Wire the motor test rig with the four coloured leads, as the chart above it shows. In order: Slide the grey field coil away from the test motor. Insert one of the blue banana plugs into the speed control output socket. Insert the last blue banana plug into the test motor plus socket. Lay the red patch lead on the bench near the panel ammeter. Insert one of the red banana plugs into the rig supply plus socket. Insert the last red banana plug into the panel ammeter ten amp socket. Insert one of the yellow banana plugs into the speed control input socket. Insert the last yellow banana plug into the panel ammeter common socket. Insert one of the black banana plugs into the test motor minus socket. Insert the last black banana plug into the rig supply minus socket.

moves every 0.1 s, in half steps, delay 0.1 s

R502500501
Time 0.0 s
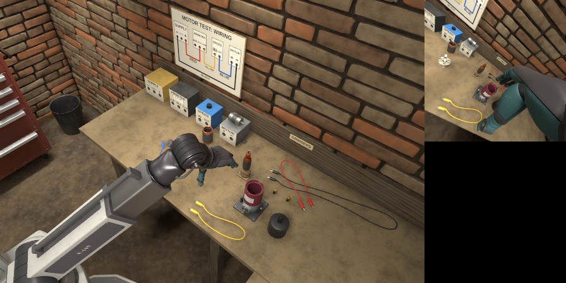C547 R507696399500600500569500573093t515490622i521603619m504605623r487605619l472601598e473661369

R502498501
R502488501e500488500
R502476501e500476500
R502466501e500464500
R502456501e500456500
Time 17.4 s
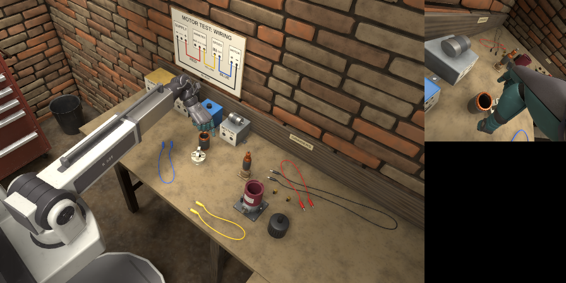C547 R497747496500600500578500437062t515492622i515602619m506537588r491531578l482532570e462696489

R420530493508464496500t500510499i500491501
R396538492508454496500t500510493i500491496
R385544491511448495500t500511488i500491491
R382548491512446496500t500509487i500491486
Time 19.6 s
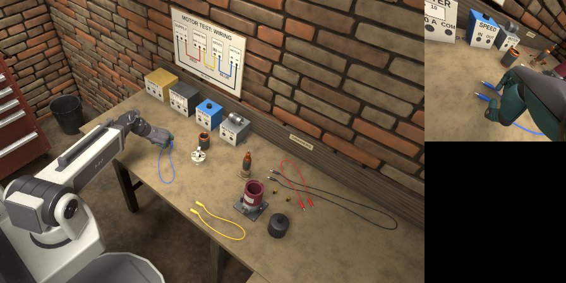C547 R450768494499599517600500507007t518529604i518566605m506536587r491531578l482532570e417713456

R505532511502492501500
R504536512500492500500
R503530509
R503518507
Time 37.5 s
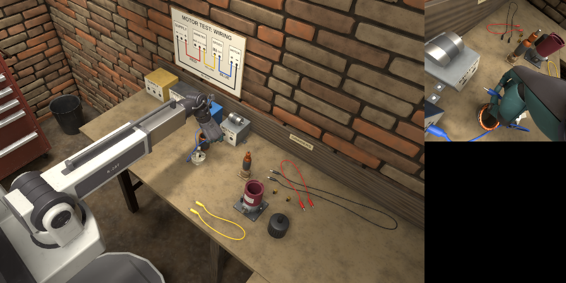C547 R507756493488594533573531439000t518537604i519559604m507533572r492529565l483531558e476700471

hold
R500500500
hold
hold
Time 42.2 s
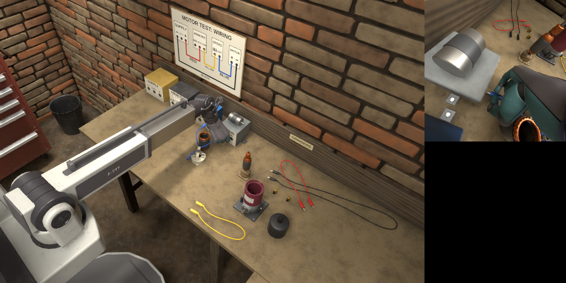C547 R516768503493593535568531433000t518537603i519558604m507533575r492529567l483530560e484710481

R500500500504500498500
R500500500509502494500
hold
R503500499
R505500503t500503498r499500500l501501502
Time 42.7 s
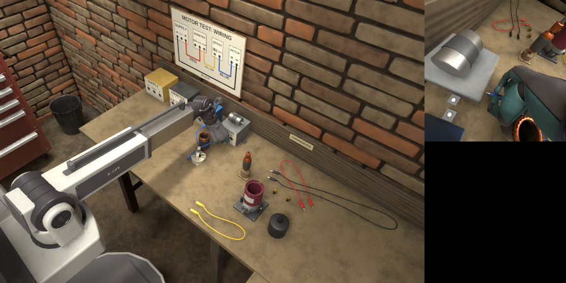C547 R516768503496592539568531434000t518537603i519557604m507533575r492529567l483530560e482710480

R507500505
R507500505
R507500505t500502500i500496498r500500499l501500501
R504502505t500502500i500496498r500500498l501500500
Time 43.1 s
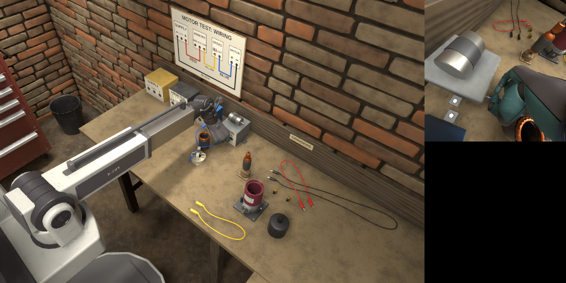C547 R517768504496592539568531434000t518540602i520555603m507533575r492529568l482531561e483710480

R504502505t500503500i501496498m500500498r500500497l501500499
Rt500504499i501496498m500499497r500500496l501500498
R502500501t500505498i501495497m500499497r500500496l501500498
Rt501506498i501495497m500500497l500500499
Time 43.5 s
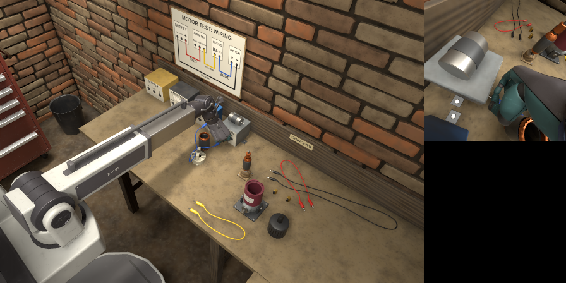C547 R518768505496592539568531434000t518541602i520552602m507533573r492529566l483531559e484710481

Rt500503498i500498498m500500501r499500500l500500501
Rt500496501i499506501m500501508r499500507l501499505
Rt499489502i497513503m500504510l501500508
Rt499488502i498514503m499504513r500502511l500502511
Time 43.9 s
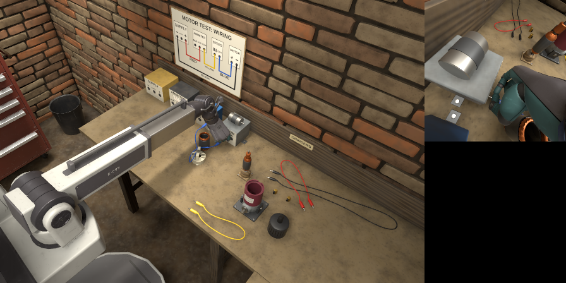C547 R518768505496592539568531434000t517541602i520553602m507533574r492529567l482530559e483710481

Rt500491501
Ri499504501r500502504
Rr500501501
Rl500500501
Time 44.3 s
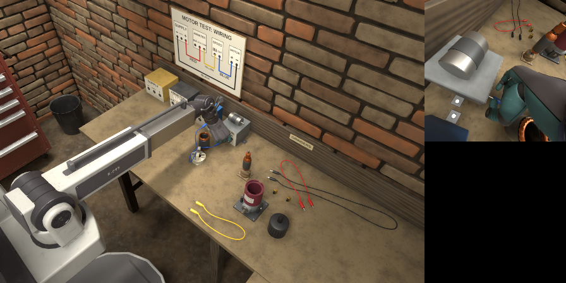C547 R518768505496592539568531434008t517529604i518567605m506537586r492531578l482532570e483710481

R499502497494498501500
R496502492487494501500
R491506489478490500500
R487508486468488500500
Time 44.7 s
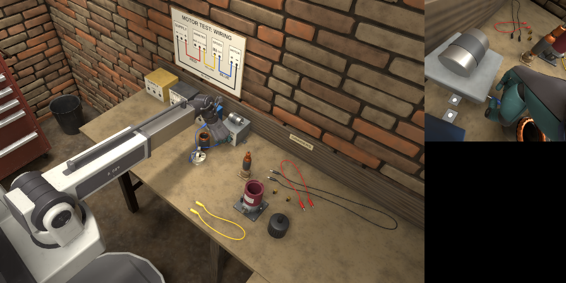C547 R517768504494594533570527434008t517529604i518567605m506537587r492532578l482532570e483711482

R487516486468490500500
R490524490474492499500
R495530494482496497500
R497530498489498498500
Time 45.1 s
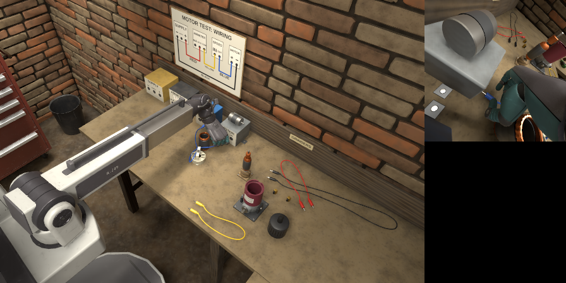C547 R514772500494599513575513435008t517529604i518567605m506537587r492532578l482532570e481714488

R500526500
R501520498
R501512498
hold
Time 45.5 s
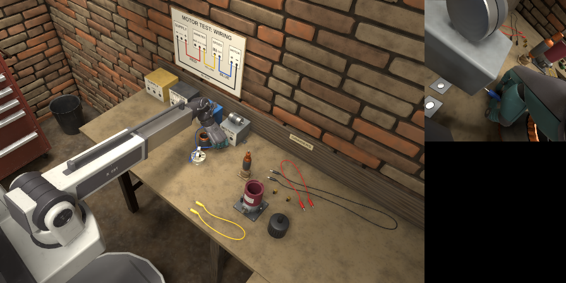C547 R514777500495599510575510435008t517529604i518566605m506537587r492532578l482532570e480720490

hold
R499504502t500501500
R499506502t500504500i500497501
Rt500505500i500497500
hold
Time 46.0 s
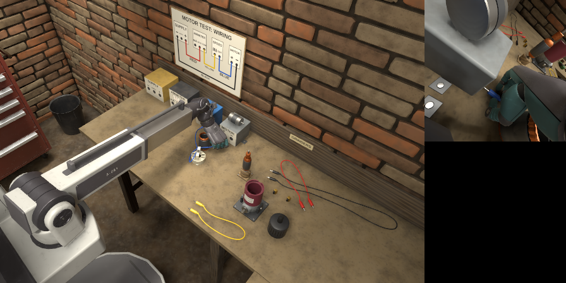C547 R514777500495599510575510435005t517531604i518565604m506536587r492532578l482532570e480720490

R501506503t500503500i500497500
hold
Rt500502500i500497501
Rt500502500i500497501
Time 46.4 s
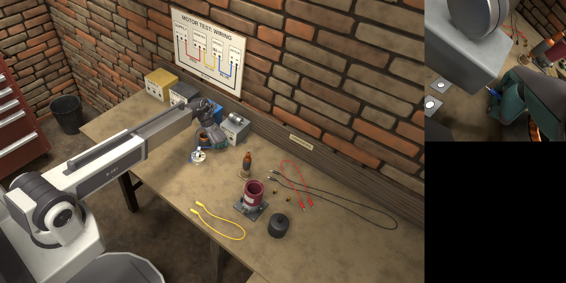C547 R514778500495599510575510435000t517535604i519561603m506536587r492532578l482532570e480720490

R501494498t500501500i500497501
R503482499502500504500t500500499i500500501
R503468499510498507500t501503497i501497498m500499497r500499497l501500498
R504462498519498508500t501506496i501495496m500498496r500499496l502499496
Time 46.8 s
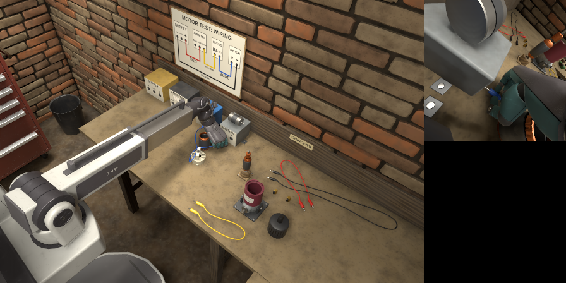C547 R514775500493599511575513435000t517535604i519559604m506536586r492532578l482532570e480719490

R502468497520498509500m500498496r500499496
R504476498518498510500t501507498i501493497m501498496r500499496l502499496
R503488499511498505500m501498496r500499496l501499496
Rm500499496r500499496l501499496
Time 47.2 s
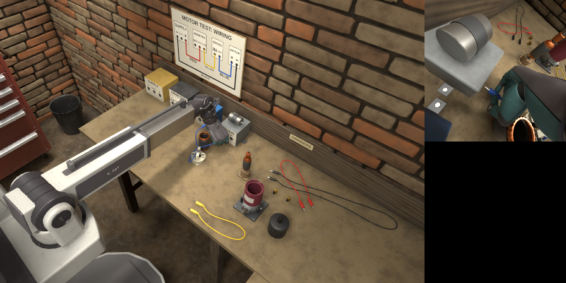C547 R514769500487596524575526439000t518537604i519558603m507534581r492530573l483531565e483711483

Rt500508496m500499496r500499496l501500496
Ri501494496m500499496r500499496l501500497
Rm500499496r500499496l501500497
R506502502t501508496i501493496m500499496r500499496
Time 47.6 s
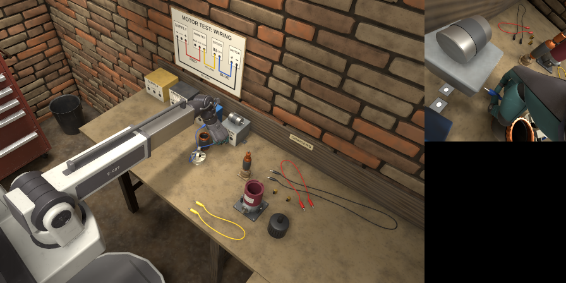C547 R514769501487596525575526439000t517537604i519557603m507533577r492529569l484530560e483711482

R508504506m500499496r500499496l500501498
R510504507
R507502507m500500497r499500497l500501499
R507500507
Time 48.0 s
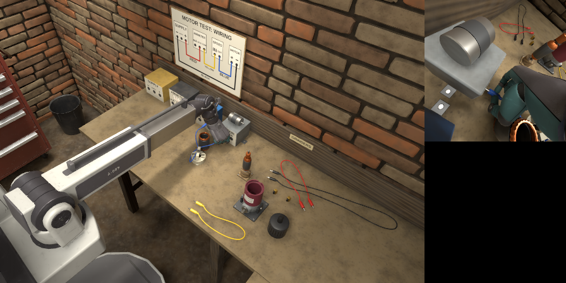C547 R515770502487596525575526439000t517537604i519557603m507532572r492528566l483531557e484711483

R505500506
R505498503506502495500
R504496505512504489500
R502496504510504492500
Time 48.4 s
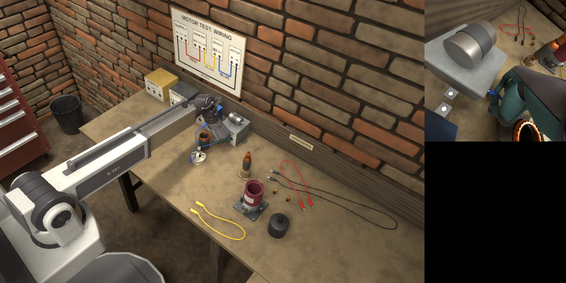C547 R516769503489596527575526439000t516537604i519557603m507532571r492528565l483531557e484711484

hold
R503500502
hold
Rt503510494i502491495r500501498l501500501
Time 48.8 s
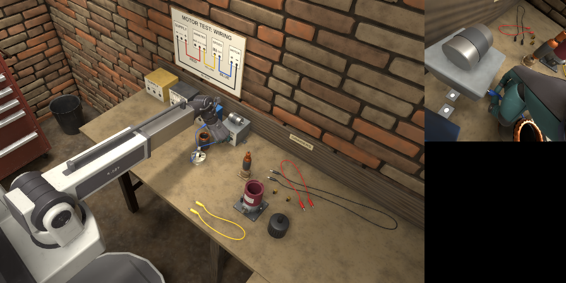C547 R516769503492595530575526439000t516537604i519557603m507532571r492528565l483531557e483711482

Rt504518488i503485489m500501502r500501499l501500502
Rt505524482i505480483m500500501
Rt505524481i505480482l501500501
R503500502t505525481i505479482m500500499r500500498
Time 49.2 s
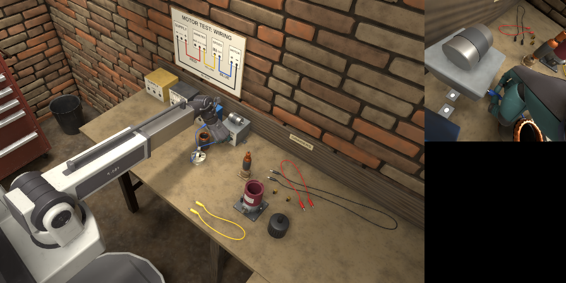C547 R516769503492595531575526439000t517538604i520556603m507533572r492529565l483531557e483711482

R507500505m500500498
R510500507t505525480
R510502510
R510502510
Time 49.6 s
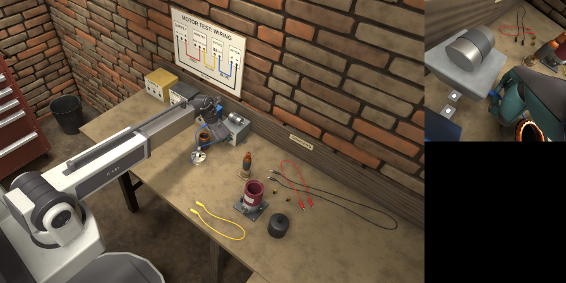C547 R517769504492595530575526439000t516538605i519556603m507532570r492529565l483531557e483711483

R512500511
R513500514
R514502515
R513502514
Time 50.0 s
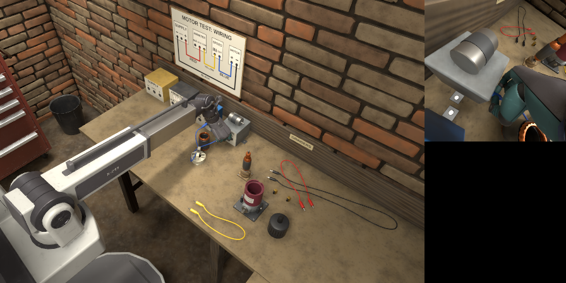C547 R518769505492595530575526439000t516538605i519556603m507532570r492529565l483531557e484711484

R514502515
R517502517
R503502502500500500500
R501502498
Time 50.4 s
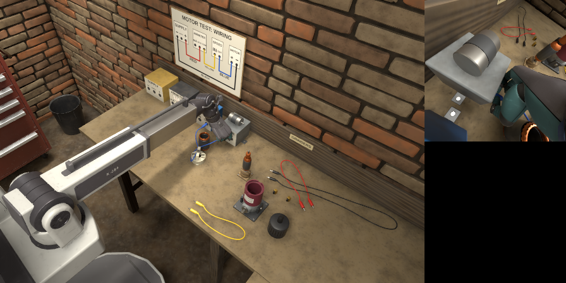C547 R519769506492595531575526439000t513538604i519556603m507532570r492529565l483531557e485711486

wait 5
R503502499
R501502498
R499502497
R498502496
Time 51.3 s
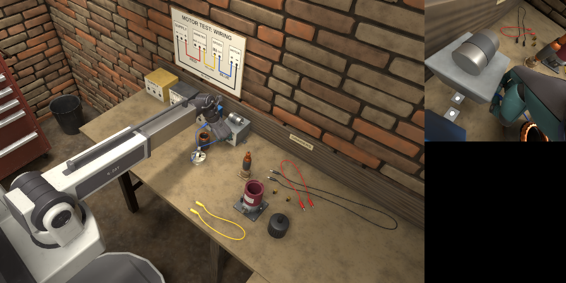C547 R518769506492595531575526439000t514538604i519556603m507532570r492529565l483531557e484711485

Rt505524480l501500500
hold
hold
hold
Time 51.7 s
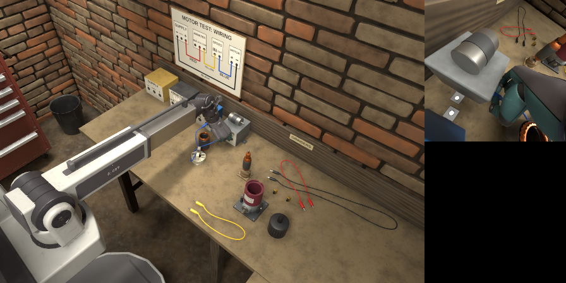C547 R518769505492595530575526439000t515538604i519556603m507532570r492529564l483531557e484711484

R501500498
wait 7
Rt503518487i504484488
Rt501506497i501495497r500500499l500500501
Rt500499500i500501500r500500501l500500501
R501500498r499500500l501500500
Rt501499500i500501500r500500499l501500500
Rt501499499i500501500r500500499
Rt500496499i499503501
Rt500492501i498508502m500501506r500500503l499500504
Rt501490501i498510502m500500507r499501506l499500505
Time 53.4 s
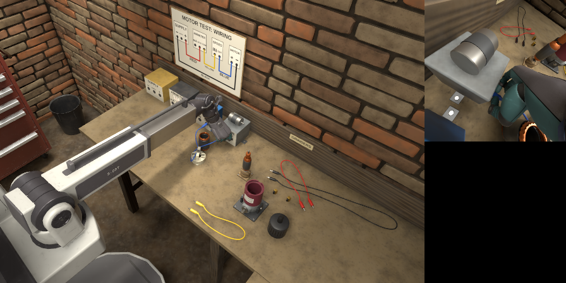C547 R518769505492595530575526439000t515535604i519559604m507532570r493529565l483531557e484711484

Rt502496500i499506501m499502511l499501509
Rt502500499i500502500m500501505l500500505
Rm500501503r499502505l501500506
R500498500m500501503r500502505l500500505
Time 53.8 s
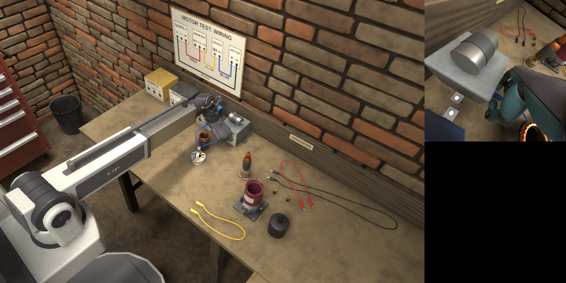C547 R518769505492595530575526439008t517528605i518567606m507534580r492530571l482531564e484711484

R499492497r500501503
R498482492500498500500m500501503r500501502
R497464486501496498500m500501503r500500502l500501502
R502446480501494498500m500501503
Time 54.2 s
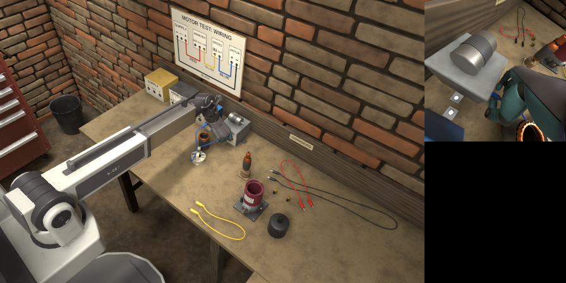C547 R518767505492595530575526439007t517529604i518567605m507534583r492531576l482531568e484710484

R517432465498490499500m499501503
R534424451497486498500l500501501
R553420437496482495500m500501502
R568420430496478495500m500501501
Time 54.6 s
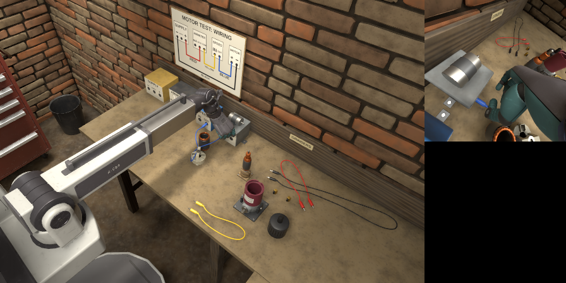C547 R521753498491595529580524445008t517529604i518567605m506535586r492531578l482532570e485698476

R577418424496476495500
R578422423497476493500
R579430421497476493500
R580442419497476493500
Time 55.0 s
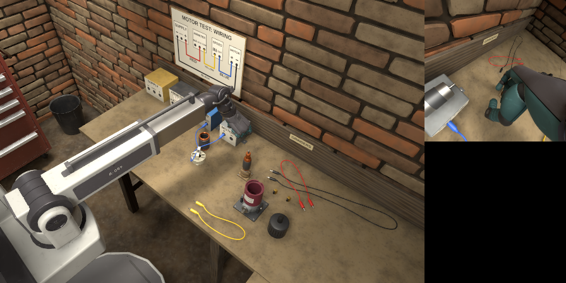C547 R536736482490596525589520459008t517529604i518567605m506536587r492531578l481532570e496684460

R582464416497476493500
R587486412497476493500
R593504408498476492500
R595516405498476492500
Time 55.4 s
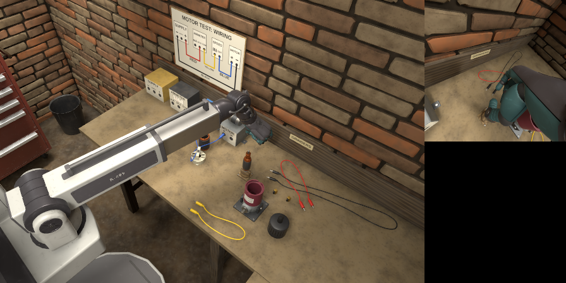C547 R553728464490597522596515475008t517529604i518567605m506536587r492531578l481532570e510678443

R592522406498476492500
R589528406498476492500
R584540410498476492500
R578554415498476492500
